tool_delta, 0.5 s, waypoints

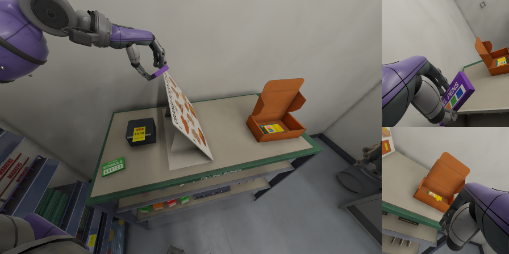R 436 304 152, 0 98 21, 0 -21 98, 0, tips 21 44 80, 17 48 125, 6 43 75, -10 40 66. L -105 158 399, 29 93 24, -71 38 -60, 38, tips 14 -13 124, 22 -67 126, 4 -64 125, -12 -58 121. Base. Head 20 46. Camera 1392, 0 72 69, 100 0 0

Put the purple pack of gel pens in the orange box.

R500500500t500500500i500499500m500500500r500500500 L500500500500500500485t501483498i499511497m500506498r500500500 B504479516
